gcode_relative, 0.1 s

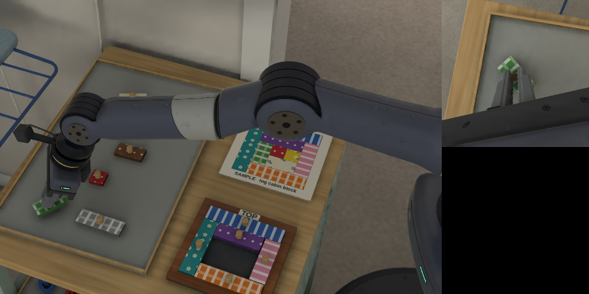R 835 -94 45, 43 5 -90, 14 -99 1, 11. Base. Camera 542 641 1060, -2 -64 -77, -100 2 1

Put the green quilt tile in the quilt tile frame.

G91 G1 X-10.0 Y3.7 Z8.4 A0.0 B0.0 C1.0 S0.0
